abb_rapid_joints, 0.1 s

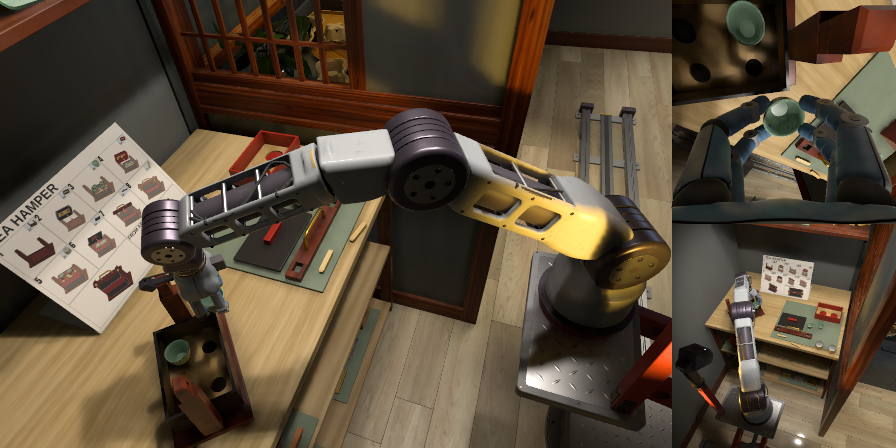R joints -27 50 57 -14 70 79, 986 283 146, 15 -17 -97, 65 -72 23, 31, tips 19 -22 147, 18 25 147, -18 25 146, -18 -22 147. Torso joints 338. Base. Camera 513 635 856, 32 -61 -72, -93 -36 -10
MoveAbsJ [-26.9,49.7,57.3,-13.7,70.0,79.3], vmax, fine, tool0;
g_MoveTo 31.2;
Set_thumb [19.0,-22.5,146.8];
Set_index [18.4,24.7,146.9];
Set_middle [-18.4,24.6,146.5];
Set_ring [-18.4,-22.1,146.7];
Set_torso [337.9];
Set_base [0.0,0.0,0.0];

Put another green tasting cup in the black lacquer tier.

MoveAbsJ [-29.5,55.5,48.1,-13.0,73.6,79.9], vmax, fine, tool0;
g_MoveTo 16.4;
Set_thumb [18.8,-17.5,145.4];
Set_index [18.4,18.1,145.4];
Set_middle [-18.4,19.0,145.1];
Set_ring [-18.4,-17.0,145.4];
Set_base [0.0,0.2,0.0];
